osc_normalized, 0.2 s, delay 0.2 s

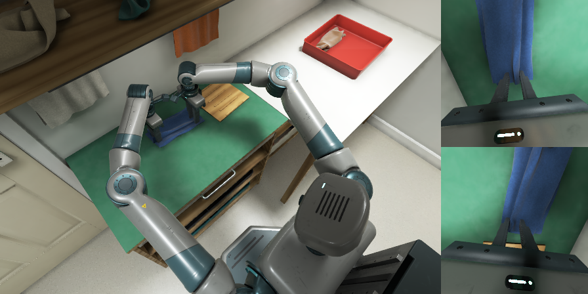R 726 -122 19, 0 0 -100, 100 0 0, 28. L 756 63 19, 0 0 -100, -100 0 0, 28. Base. Camera 131 260 903, 38 -35 -85, -67 -74 0

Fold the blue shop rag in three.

[0.007, -0.001, 0.000, 0.000, 0.000, 0.000, 0.66, 0.003, 0.003, 0.000, 0.000, 0.000, 0.000, 0.66, 0.000, 0.000, 0.000]
